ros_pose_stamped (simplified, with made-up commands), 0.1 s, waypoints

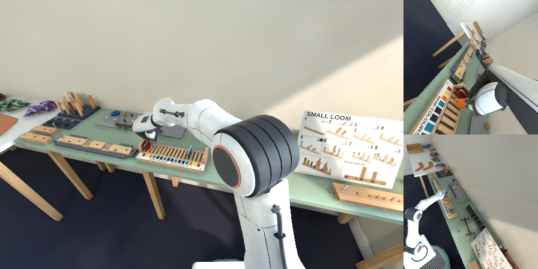R 654 409 112, 39 0 -92, 28 95 12, 0, tips 21 57 176, 23 76 178, 9 64 90, -14 60 79, -31 59 72. Camera 27 157 643, 78 -1 -62, -1 -100 0
pose: {position: {x: 0.6543, y: 0.4090, z: 0.1116}, orientation: {x: 0.152, y: 0.969, z: 0.033, w: 0.194}}
gripper: {position: 0.0000}
thumb: {thumb_x: 0.0211, thumb_y: 0.0570, thumb_z: 0.1763}
index: {index_x: 0.0232, index_y: 0.0763, index_z: 0.1778}
middle: {middle_x: 0.0092, middle_y: 0.0638, middle_z: 0.0899}
ring: {ring_x: -0.0140, ring_y: 0.0602, ring_z: 0.0795}
little: {little_x: -0.0312, little_y: 0.0595, little_z: 0.0723}

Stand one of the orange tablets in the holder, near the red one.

pose: {position: {x: 0.6563, y: 0.4070, z: 0.1016}, orientation: {x: 0.152, y: 0.969, z: 0.032, w: 0.194}}
thumb: {thumb_x: 0.0228, thumb_y: 0.0655, thumb_z: 0.1738}
index: {index_x: 0.0249, index_y: 0.0681, index_z: 0.1750}
middle: {middle_x: 0.0091, middle_y: 0.0632, middle_z: 0.0899}
ring: {ring_x: -0.0144, ring_y: 0.0599, ring_z: 0.0793}
little: {little_x: -0.0307, little_y: 0.0594, little_z: 0.0724}
